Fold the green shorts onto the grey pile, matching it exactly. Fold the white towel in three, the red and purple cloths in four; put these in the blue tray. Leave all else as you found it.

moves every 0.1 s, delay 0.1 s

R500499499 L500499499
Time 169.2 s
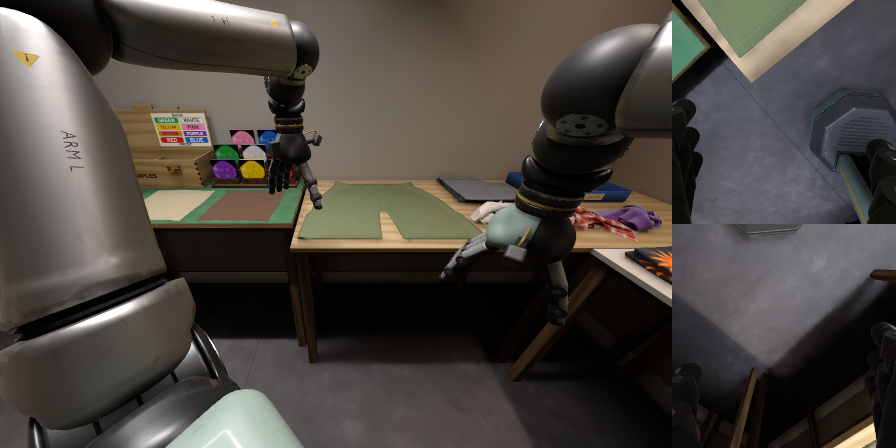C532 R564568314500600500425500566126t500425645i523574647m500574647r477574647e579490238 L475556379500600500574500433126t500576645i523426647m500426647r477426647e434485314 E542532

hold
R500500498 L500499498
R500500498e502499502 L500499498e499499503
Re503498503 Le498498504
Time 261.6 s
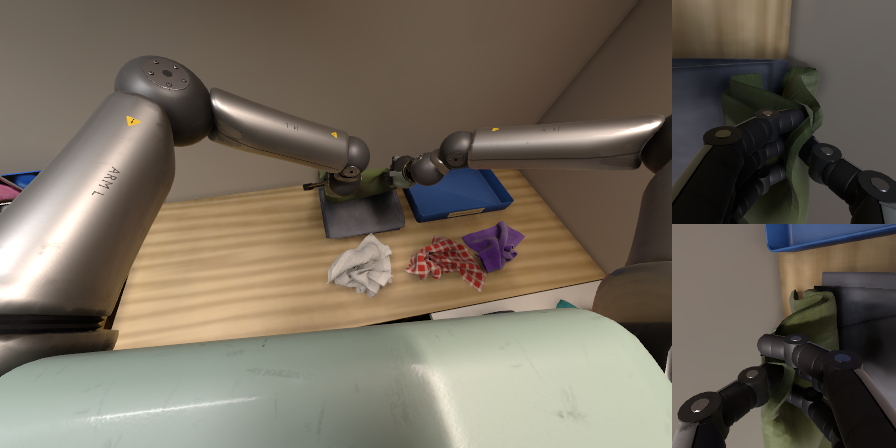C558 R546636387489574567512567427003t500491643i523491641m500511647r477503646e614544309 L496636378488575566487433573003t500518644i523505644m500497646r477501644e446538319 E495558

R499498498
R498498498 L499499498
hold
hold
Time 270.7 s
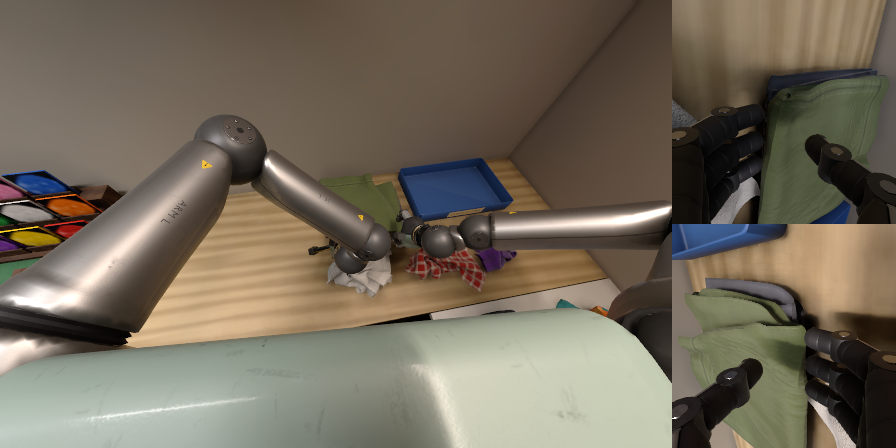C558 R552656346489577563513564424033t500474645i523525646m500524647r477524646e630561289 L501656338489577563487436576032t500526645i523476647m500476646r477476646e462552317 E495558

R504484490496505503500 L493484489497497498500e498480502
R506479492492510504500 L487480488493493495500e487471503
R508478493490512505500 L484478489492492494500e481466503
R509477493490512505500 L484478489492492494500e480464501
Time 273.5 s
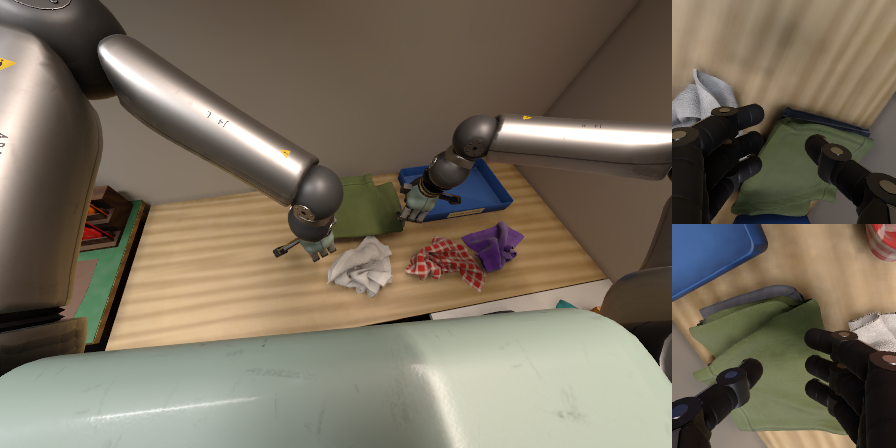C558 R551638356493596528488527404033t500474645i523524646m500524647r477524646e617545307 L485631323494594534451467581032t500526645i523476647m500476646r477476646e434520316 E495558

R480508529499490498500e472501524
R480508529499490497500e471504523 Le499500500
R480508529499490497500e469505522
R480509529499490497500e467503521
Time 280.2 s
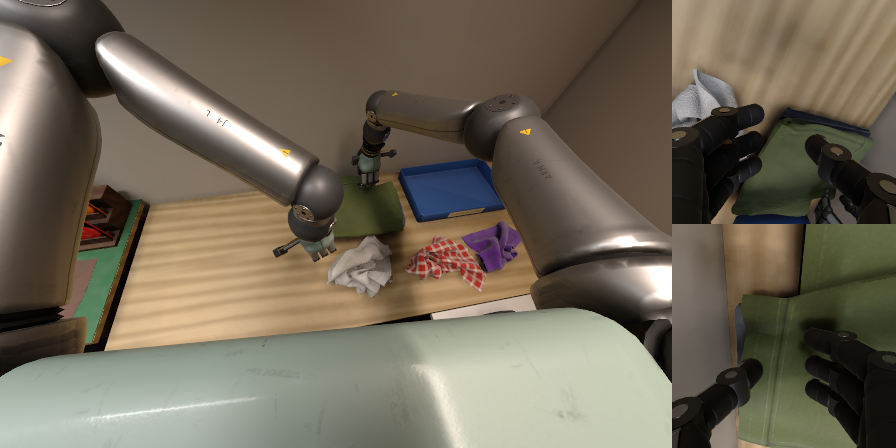C558 R526652397494599515530516406032t500474645i523524646m500524646r477524646e569553329 L485631323494594534451467581032t500526645i523476647m500476646r477476646e435520315 E495558

R518481476497504500500
R518481476497504500500
R518482476497505499500
R517481477497505499500
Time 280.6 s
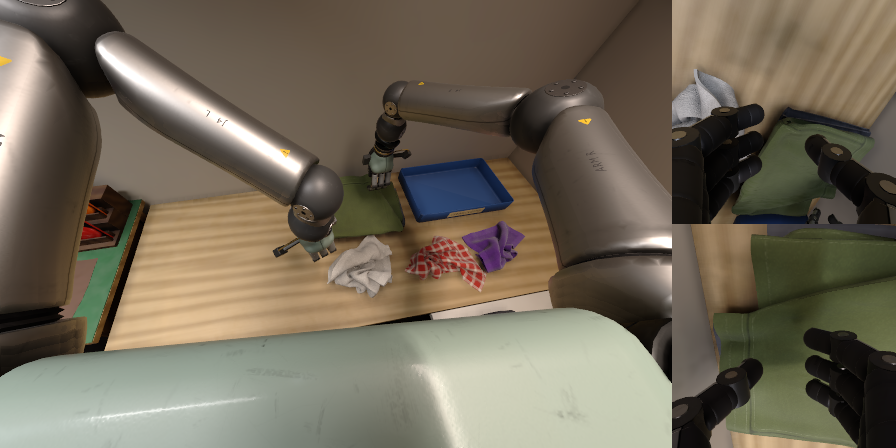C558 R534645388495599512524513404032t500474645i523524646m500524646r477524646e582547327 L485631323494594534451467581032t500526645i523476647m500476646r477476646e434520315 E495558

R517480476497504500500
R518481476497504500500
R517482478497504500500
R510489486498503500500
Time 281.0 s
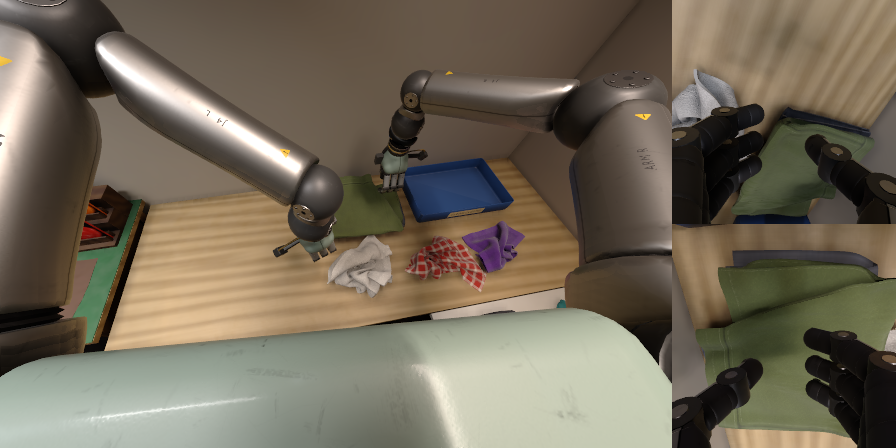C558 R541637378496600509518509402032t500474645i523524646m500524646r477524646e594543322 L485631323494594534451467581032t500526645i523476647m500476646r477476646e434520315 E495558

hold
hold
R498499499
L499501498499499500500
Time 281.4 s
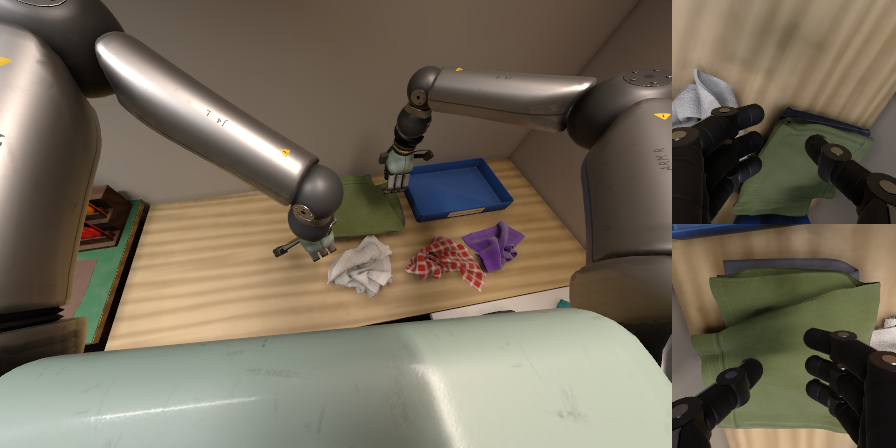C558 R542636377496600508516508402032t500474645i523524646m500524646r477524646e595543322 L485631323494594534451467581032t500526645i523476647m500476646r477476646e434520315 E495558

L502508494497496499500
L505517489495492497500
L506522487493490497500
L506522488493489497500
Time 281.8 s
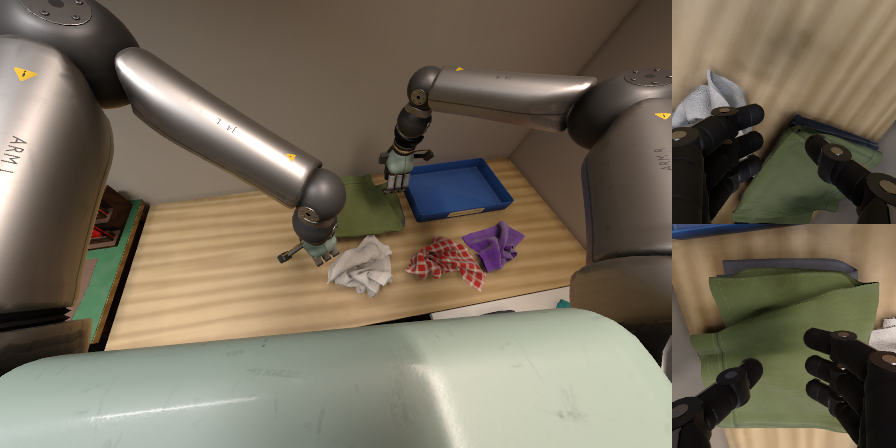C558 R542636377496600508516508402032t500474645i523524646m500524646r477524646e594543322 L487638319493596526442475578032t500526645i523476647m500476646r477476646e435526317 E495558

L506521488493489497500
R499499499 L505521488493489496500
L505522488493489496500
L505522488493489497500
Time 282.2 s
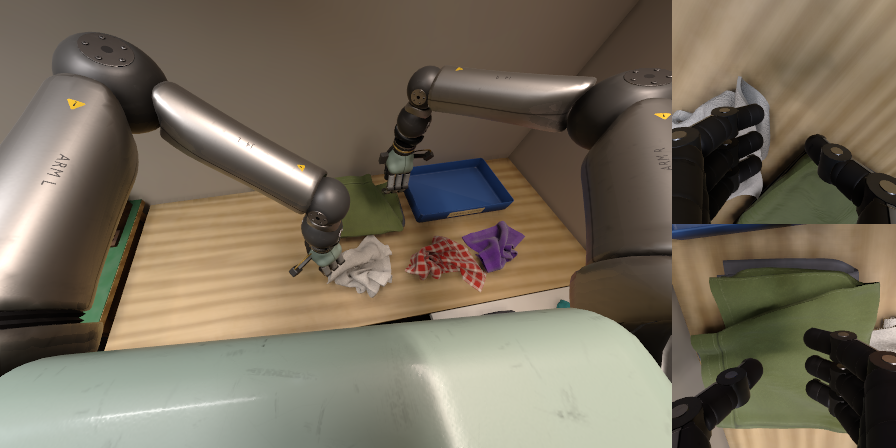C558 R542636377496600508516508402032t500474645i523524646m500524646r477524646e594543322 L490647314495599515429486569032t500526645i523476647m500476646r477476646e435535319 E495558

L506521488493490497500
L506521487493490496500
L505521487493489496500e497521501
L505521488493490497500
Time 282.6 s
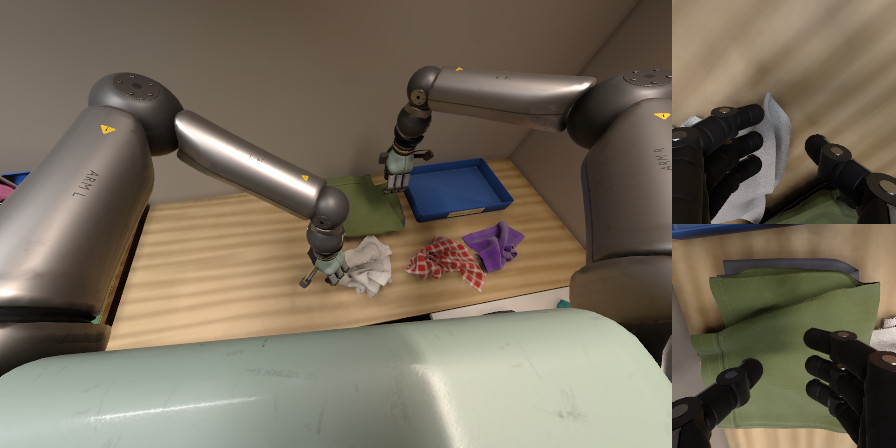C558 R542636377496600508516508402032t500474645i523524646m500524646r477524646e594543322 L493657309498600504418496558032t500526645i523476647m500476646r477476646e434546320 E495558

L503513493496494498500
hold
hold
hold
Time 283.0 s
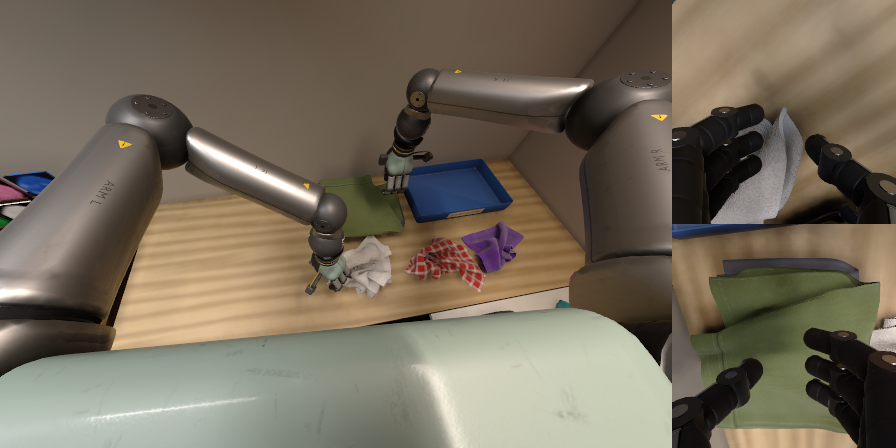C558 R542637377496600508517508402032t500474645i523524646m500524646r477524646e594543322 L494661307500600500415500553032t500526645i523476647m500476646r477476646e434549320 E495558

hold
hold
L500499499
hold
L500499499
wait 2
Re497504501 L499504500
L499510500
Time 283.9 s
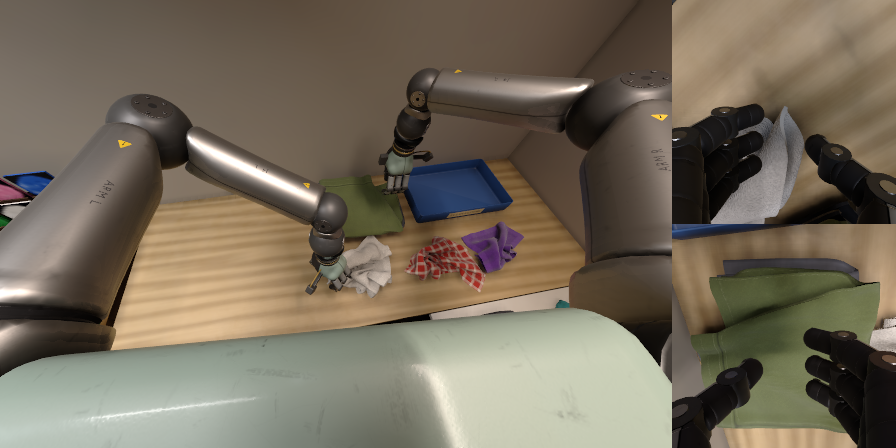C558 R542636377496600508517508402032t500474645i523524646m500524646r477524646e594542322 L494661308500600500415500553032t500526645i523476647m500476646r477476646e434549320 E495558

L498512500
L499511500
L499513499
L498513499
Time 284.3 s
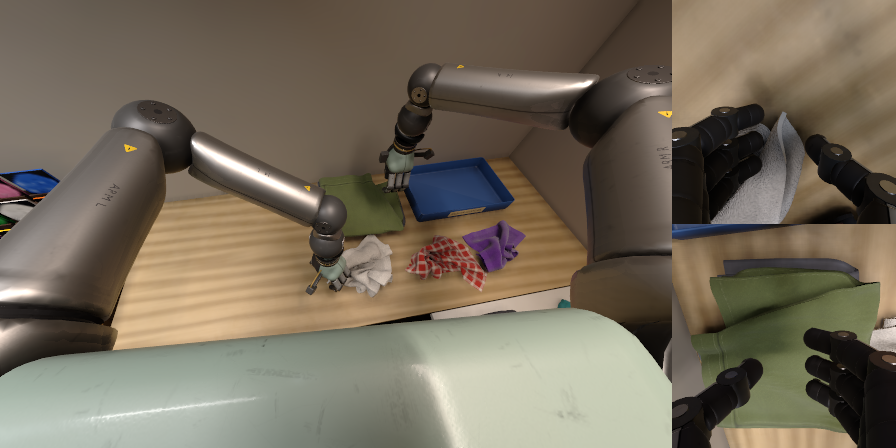C558 R542635377496600508517508402032t500474645i523524646m500524646r477524646e594542322 L494666308500600500415500553032t500526645i523476647m500476646r477476646e435553320 E495558

L498512500500499499500
L499511500
L499507500
hold
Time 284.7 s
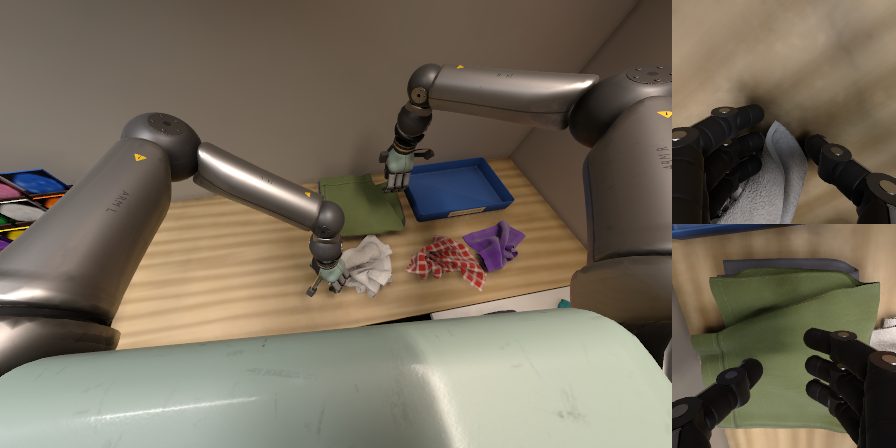C558 R542635377496600508517508402032t500474645i523524646m500524646r477524646e594542322 L494670308500600500415500552032t500526645i523476647m500476646r477476646e434556319 E495558

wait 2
Lt500497500i500503500m500503500r500503500
Lt500495500i500505500m500505500r500504500
Li500505500r500504500
Lt500495500i500505500m500505500r500504500
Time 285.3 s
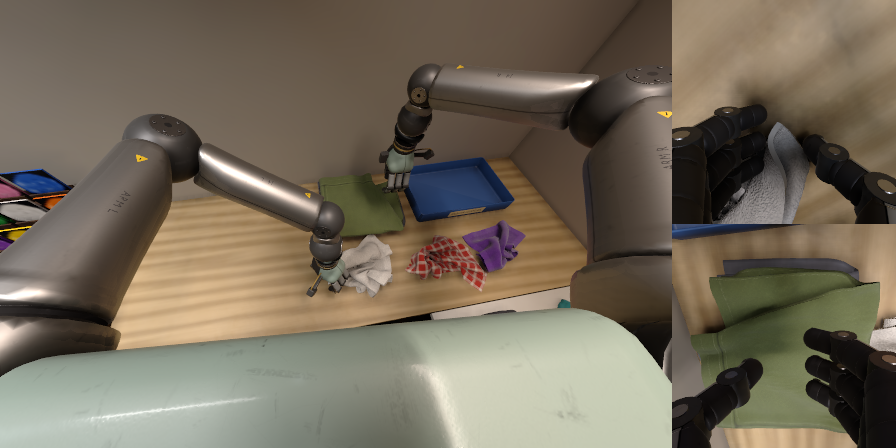C558 R542635377496600508517508402032t500474645i523524646m500524646r477524646e594542322 L494670308500600500415500553025t500522645i523480647m500480646r477479646e434556319 E495558

Lt500495500i500505500m500505500r500504500
Lt500495500i500505500m500505500r500504500
Lt500495500i500505500m500505500r500504500
Lt500495500i500505500m500505500r500504500
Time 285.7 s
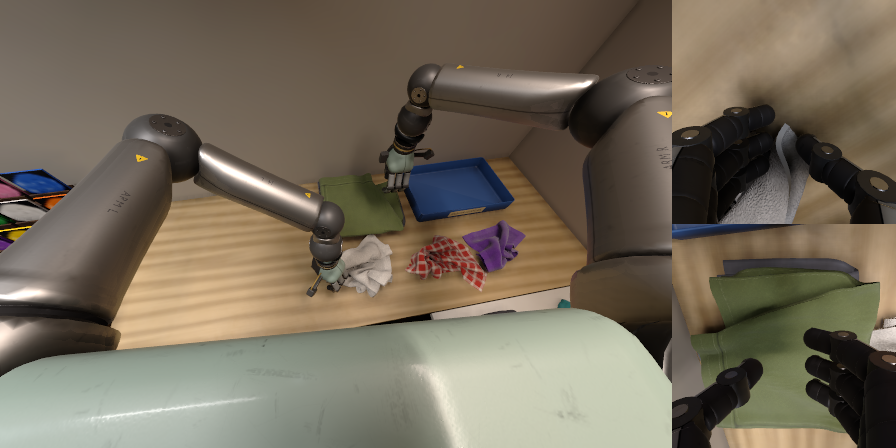C558 R542635377496600508517508402032t500474645i523524646m500524646r477524646e594542322 L494670308500600500415500553014t500517645i523485647m500485647r477483646e434556319 E495558

Lt500495500i500505500m500505500r500504500
Lt500495500i500505500m500505500r500504500
Lt500495500i500505500m500505500r500504500
Lt500495500i500505500m500505500r500504500
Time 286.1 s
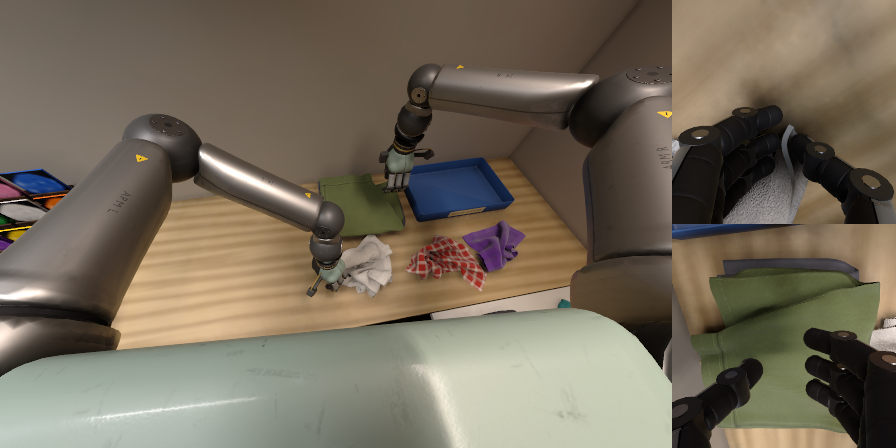C558 R542635377496600508517508402032t500474645i523524646m500524646r477524646e594542322 L494670308500600500415500553004t500512645i523491647m500490647r477487646e434556319 E495558

Lt500495500i500505500m500505500r500504500
Lt500494500i500505500m500506500r500505501
Lt500493499i500505500m500507499r500505500
Lt500498499i500505500m500503499r500505500
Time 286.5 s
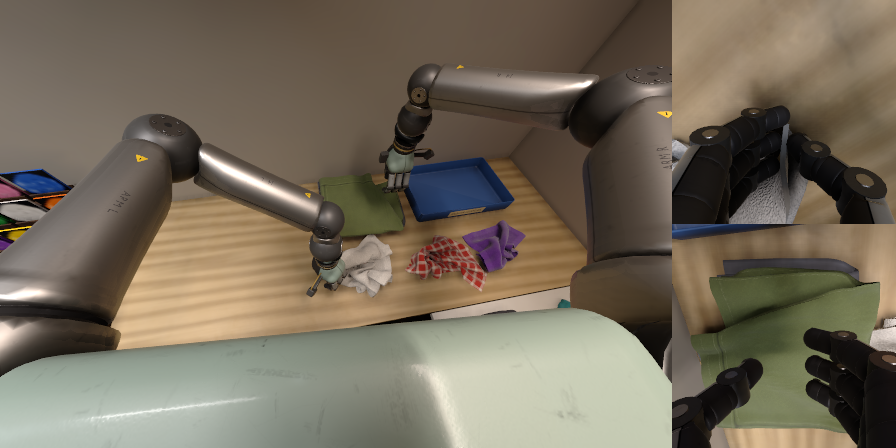C558 R542635377496600508517508402032t500474645i523524646m500524646r477524646e594542322 L494670308500600500415500553003t500511647i523496647m500491649r477492647e434556319 E495558

Lm500503498r500506500
Lr500505500
Lt500491497i500503499m500507498r500502499
Lt500482491i500507496m500512495r500506496
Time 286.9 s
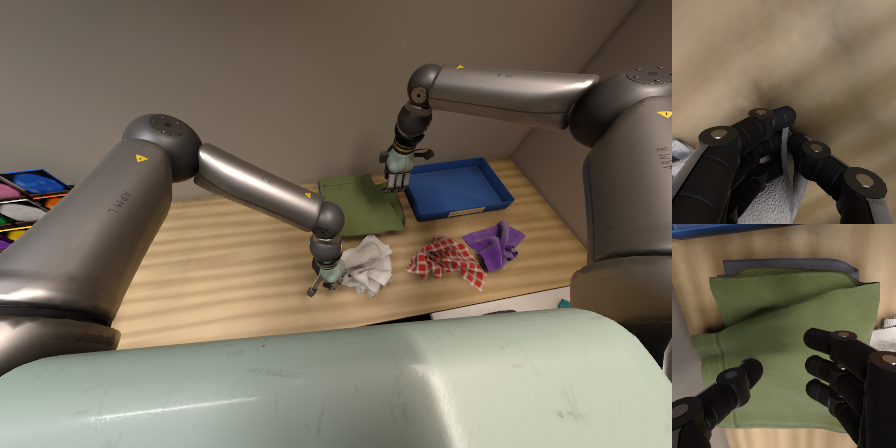C558 R542635377496600508517508402032t500474645i523524646m500524646r477524646e594542322 L494670308500600500415500553003t500511646i523500647m500491648r477498647e434556319 E495558

Lt500473485i500512493m500517492r500510494
Lt500471482i500512493m500520491r500511494
Lt500473483i500507496r500508496
Lt500476485
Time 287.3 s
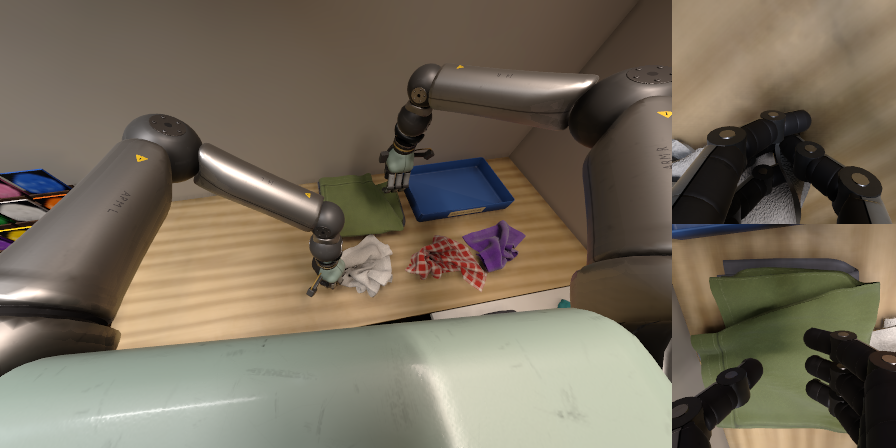C558 R542635377496600508517508402032t500474645i523524646m500524646r477524646e594542322 L494670308500600500415500553000t500503643i523512640m500486649r477506642e434556319 E495558

Lr500502499
Lt500481488
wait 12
L495492497
L492486496
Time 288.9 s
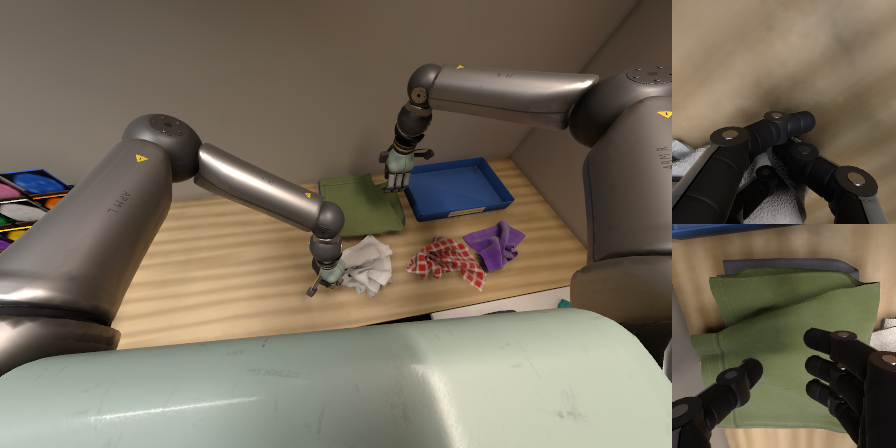C558 R542635377496600508517508402032t500474645i523524646m500524646r477524646e594542322 L493669308500600500415500553000t500500642i523512640m500485650r477507641e433555319 E495558

L490483496
L490483495500501500500
L491483495
L491483496e492484500
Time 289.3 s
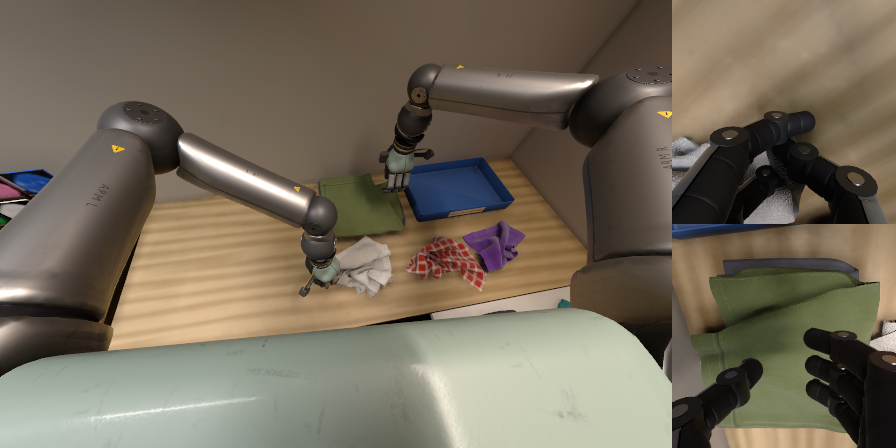C558 R542635377496600508517508402032t500474645i523524646m500524646r477524646e595542322 L489662306501600500415501553000t500500641i523512640m500485650r477507641e429550319 E495558

L490483496e493484499
L491484496e493489499
L494490497500500501500
hold
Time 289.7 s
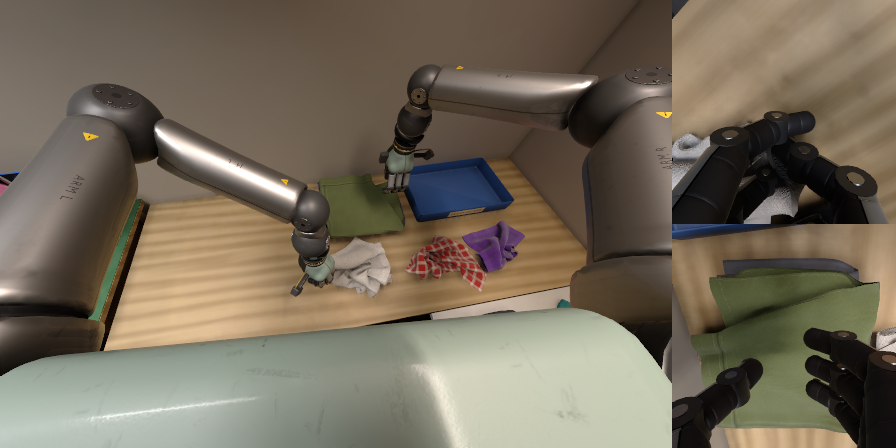C558 R542636377496600508516508402032t500474645i523524646m500524646r477524646e594542322 L486657305500600500415500553000t500500641i523512640m500485650r477507641e426546319 E495558

L500500498500500500500
L500499499
R499499497 L498499499
R493499490500503500500e497495501 L488499499
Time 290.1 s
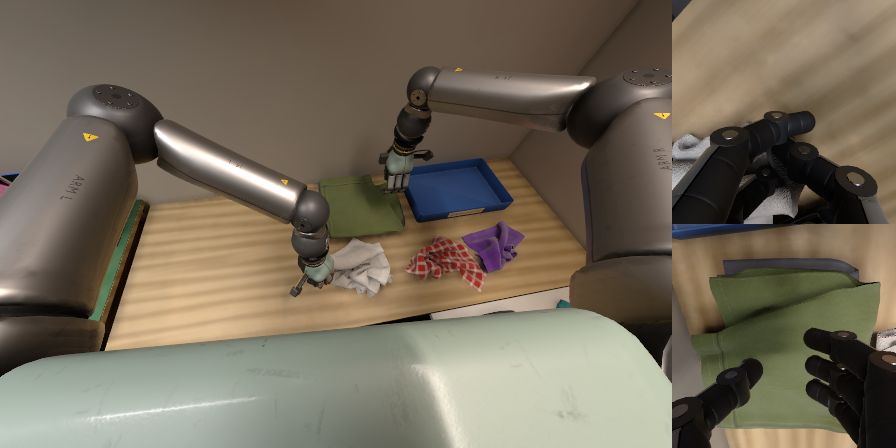C558 R542636377496600508517508402032t500474645i523524646m500524646r477524646e594542322 L486657305500600500415500553000t500500641i523512640m500485650r477507641e426546319 E495558

R488499482499506499500e495493502 L478498498
R485499478499508499500e495496502 L472498498
R484500478499508500500 L471498498
R485500478499508500500 L472498499
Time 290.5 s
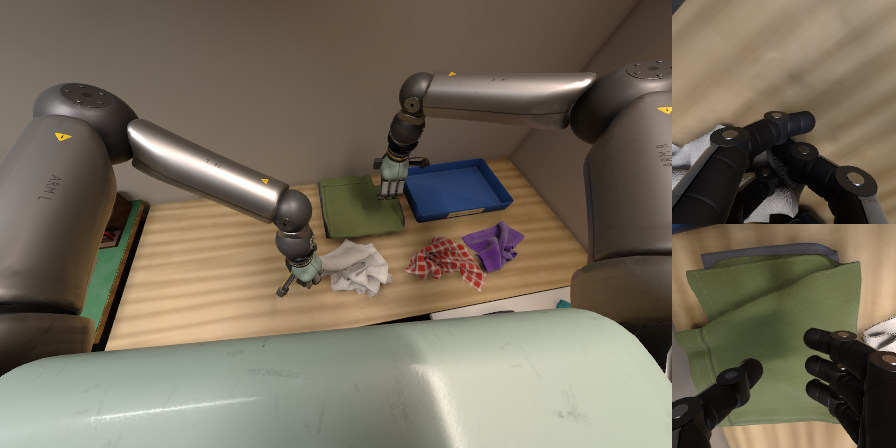C558 R537636369497600507506507400032t500474645i523524646m500524646r477524646e594540322 L475657305500600500415500553000t500500641i523512640m500485650r477507641e416544316 E495558

R486500478499507500500e495496502 L473498499
R486500479499507500500e491491503 L473498499
R486500478499508500500 L473498499
R485500478499508500500 L473498498
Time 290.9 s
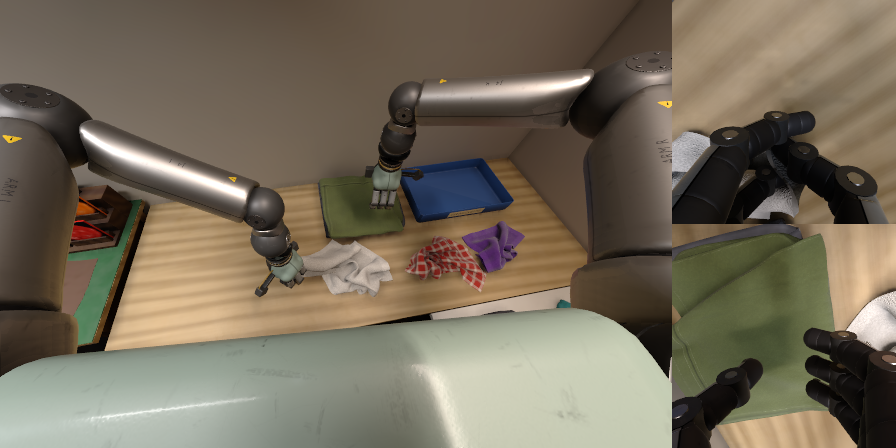C558 R531637360498600506495506400032t500474645i523524646m500524646r477524646e592538323 L464656305500600500415500553000t500500641i523512640m500485650r477507641e403542312 E495558

R486501478499507500500 L473498499
R486500479499507500500e489498504 L473498499
R486500479499508500500e488491504 L473498499e467506479
R486499478499508500500e488494504 L473498499e467508477
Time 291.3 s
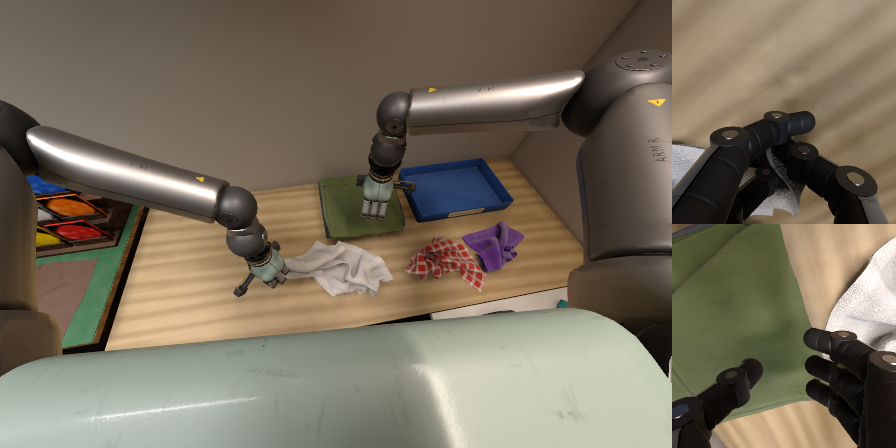C558 R525637351499600505483504402032t500474645i523524646m500524646r477524646e588537324 L452656305500600500415500553000t500500641i523512640m500485650r477507641e390543304 E495558

R486500478499507500500e490501504 L472499498e470508475
R486500478499507500500e490503504 L473498499e471506474
R487501478499508500500 L474498499e473504475
R486500478499508500500 L474498499e477501477
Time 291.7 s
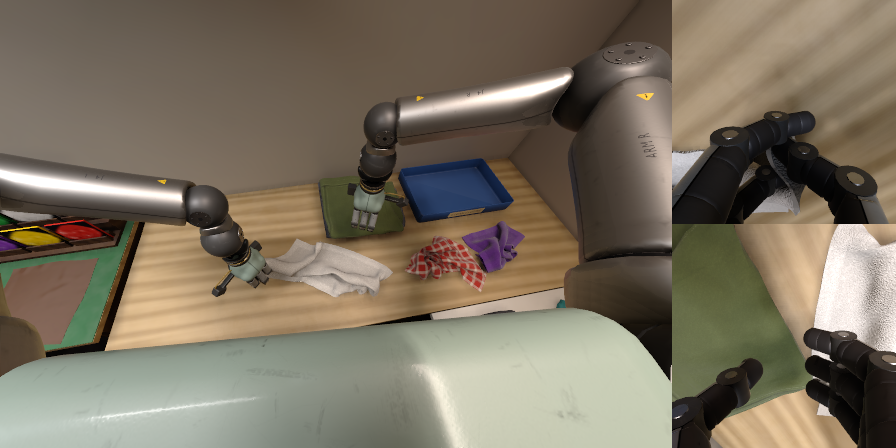C558 R519639342500600503472503404032t500474645i523524646m500524646r477524646e585538326 L440656305500600500415500553000t500500641i523512640m500485650r477507641e378547293 E495558

R486501479499507500500e489505504 L474498499
R487502478499507500500e488504502 L474499499
R487500479499508500500e485495502 L474497499
R486497479499508500500e483492503 L474496499
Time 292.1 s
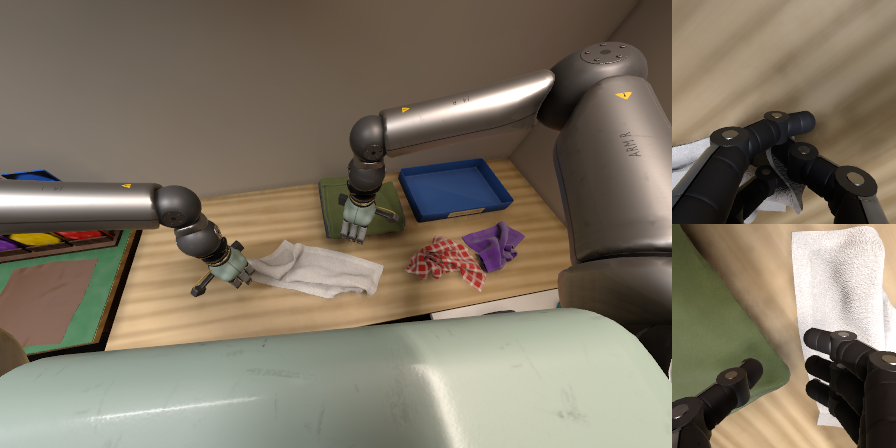C558 R513637333500600502461502408032t500474645i523524646m500524646r477524646e579536327 L428654304500600500415500553000t500500641i523512640m500485650r477507641e369546282 E495558

R487499478499507500500 L473497498
R487501478499507500500 L474498499
R488501480499507500500 L476498499500499500500
R493501487499505500500 L485499499
